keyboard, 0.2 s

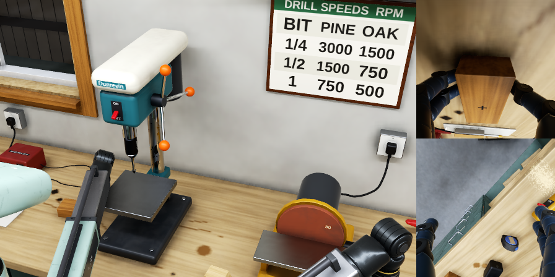R 352 909 708, 0 100 0, -43 0 90, 126, tips 0 -75 146, 12 74 147, -12 74 147. L -451 1140 1381, -35 93 7, -19 0 -98, 59, tips 0 37 145, 12 -39 147, -12 -39 147. Camera 1170, -1 52 85, 100 1 0

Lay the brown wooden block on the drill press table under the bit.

L> a1 r1 x15 thumb 0 -2 0 index 0 4 -1 middle 0 4 -1
